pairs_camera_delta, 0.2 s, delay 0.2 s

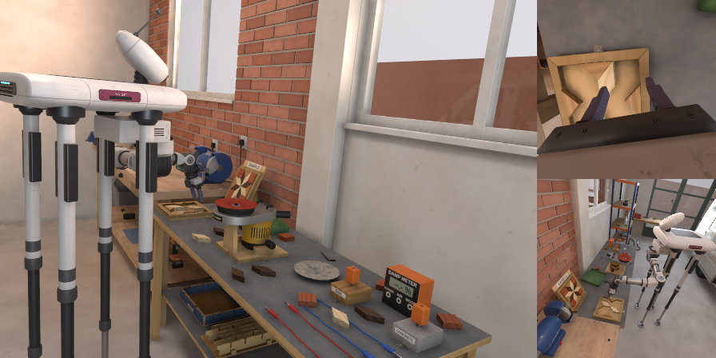R -380 99 2197, 17 91 38, 64 19 -74, 64. Base. Camera 646, 9 -98 -19

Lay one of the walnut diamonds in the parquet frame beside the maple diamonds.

position x=+55 y=+6 z=-98 rotation rx=-0.3 ry=-25.9 rz=-3.2 | base forward=+0 left=+0 turn_left=+0.0
